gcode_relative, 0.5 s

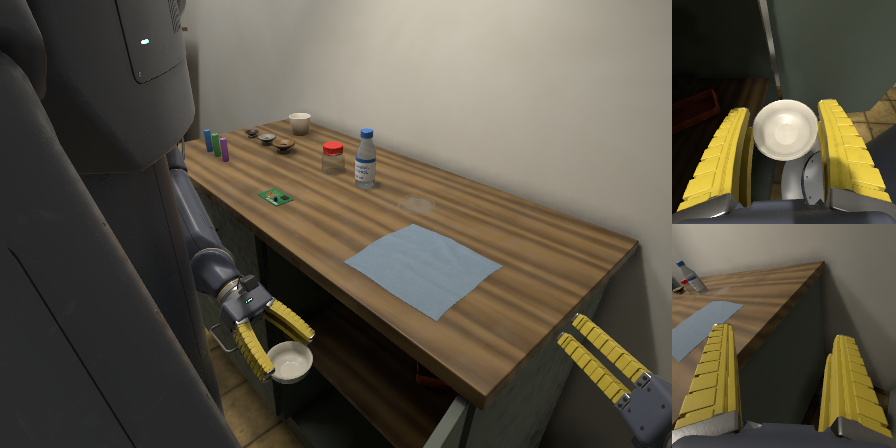R 616 -122 367, 27 93 -26, 85 -35 -39, 110. L 190 88 172, 63 -65 -42, -72 -70 0, 82. Camera 226 -444 768, 8 86 -51, 100 -9 0

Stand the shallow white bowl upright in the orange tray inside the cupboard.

T2 G91 G1 X101.8 Y-2.6 Z-46.7 A-0.2 B-0.1 C18.7 S63.6
